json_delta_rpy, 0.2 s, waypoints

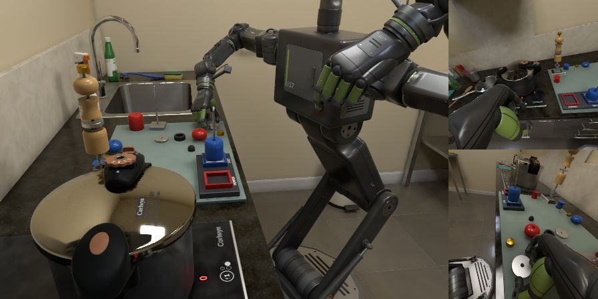R 270 -251 19, -24 30 -93, 80 61 -1, 34, tips 15 13 109, 15 80 111, 6 44 74, -10 40 66, -22 39 60. L 331 368 298, 1 -38 -92, -100 0 -1, 14, tips 15 -27 124, 15 -67 126, 6 -43 74, -10 -40 66, -22 -39 60. Base. Camera 747 791 487, -40 -80 -44, -89 45 0

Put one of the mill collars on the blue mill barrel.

{"right": {"position": {"x": -1.4, "y": 2.0, "z": -6.1}, "rotation": {"roll": 0.0, "pitch": -0.1, "yaw": -0.1}, "thumb": {"thumb_x": -0.1, "thumb_y": -0.2, "thumb_z": 0.0}, "index": {"index_x": -0.3, "index_y": 0.3, "index_z": 0.0}, "middle": {"middle_x": 0.0, "middle_y": 0.0, "middle_z": 0.1}, "ring": {"ring_x": -0.1, "ring_y": 0.3, "ring_z": -0.4}, "little": {"little_x": 0.3, "little_y": 0.0, "little_z": -0.4}}, "left": {"position": {"x": 0.0, "y": -0.1, "z": 0.0}, "grip": 0.15, "thumb": {"thumb_x": 0.1, "thumb_y": 0.4, "thumb_z": 0.0}, "index": {"index_x": -0.1, "index_y": 0.1, "index_z": 0.0}, "middle": {"middle_x": -0.1, "middle_y": -0.1, "middle_z": 0.2}, "ring": {"ring_x": -0.1, "ring_y": -0.3, "ring_z": -0.6}, "little": {"little_x": 0.3, "little_y": 0.0, "little_z": 0.1}}, "base": {"forward": 0.2, "left": 0.2, "turn_left": 0.0}}
